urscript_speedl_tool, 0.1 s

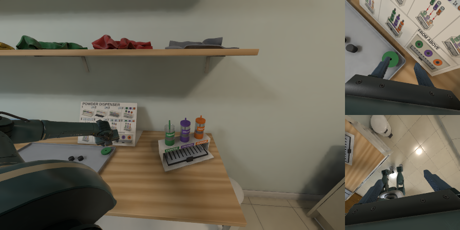R 422 57 75, 0 100 0, 83 0 -56, 110. L -384 471 559, -28 82 51, 87 -1 49, 66. Base. Head 34 27. Camera 554, 0 45 89, 100 0 0

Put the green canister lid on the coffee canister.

speedl(in_tool([0.000, 0.000, 0.000, 0.00, 0.00, 0.00]), a=5) # right
rq_move(0) # right
speedl(in_tool([0.003, -0.107, 0.086, 0.00, 0.00, 0.00]), a=5) # left
rq_move(103) # left
set_base([0.000, 0.000, 0.00])
set_head([0.00, 0.00])
